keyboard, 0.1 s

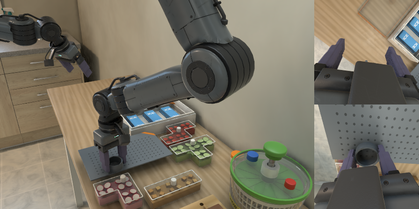R -130 518 640, 0 100 -1, 73 1 68, 50. L -315 350 1008, 27 87 42, 84 0 -54, 94. Base. Camera 575, 0 45 90, 100 0 0

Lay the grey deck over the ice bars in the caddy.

R> d5 r12 w16 x10
